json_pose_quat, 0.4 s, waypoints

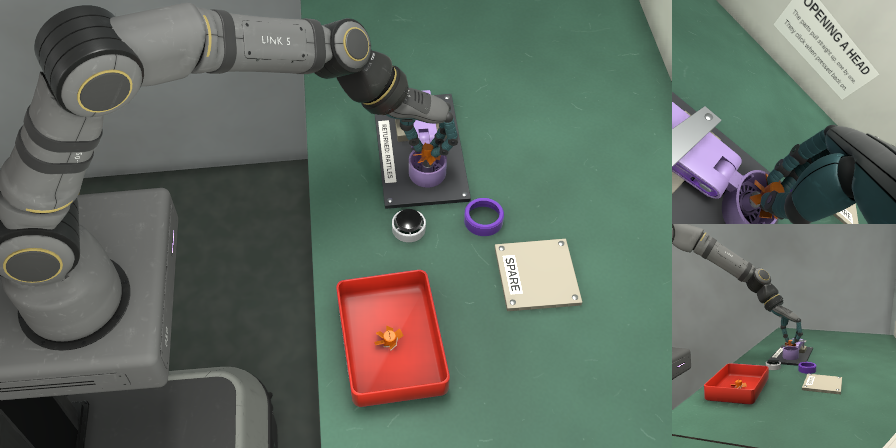R 548 163 68, 2 0 -100, 99 -14 2, 9, tips 13 28 105, 18 49 106, 3 50 105. Camera 439 -635 979, -2 60 -80, 100 -6 -7
{"arm": {"position": [0.548, 0.163, 0.068], "rotation": [0.008, 0.754, 0.657, 0.006], "gripper": 0.009, "thumb": [0.013, 0.028, 0.105], "index": [0.018, 0.049, 0.106], "middle": [0.003, 0.050, 0.105]}}

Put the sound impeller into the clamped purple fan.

{"arm": {"position": [0.549, 0.162, 0.061], "rotation": [-0.011, 0.752, 0.655, 0.065], "gripper": 0.000, "thumb": [0.015, 0.041, 0.101], "index": [0.017, 0.040, 0.103], "middle": [0.004, 0.046, 0.103]}}
